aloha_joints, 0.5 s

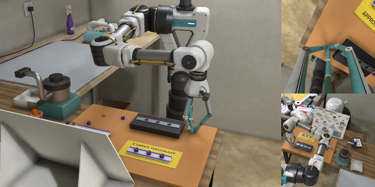R joints 87 12 -82 87 -98 97 -11, 489 99 27, 0 0 -100, -9 -100 0, 1, tips 0 -6 200, 6 3 200, -7 4 199. Torso joints 301. Camera 1480 133 628, -88 -21 -42, -23 97 0
[1.515, 0.207, -1.423, 1.524, -1.710, 1.685, -0.185, 0.01, 0.000, -0.006, 0.200, 0.006, 0.003, 0.200, -0.007, 0.004, 0.199, 0.301]

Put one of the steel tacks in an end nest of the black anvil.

[1.546, 0.212, -1.400, 1.528, -1.680, 1.715, -0.186, 0.00, 0.000, -0.002, 0.199, 0.001, 0.001, 0.198, -0.002, 0.001, 0.197, 0.301]
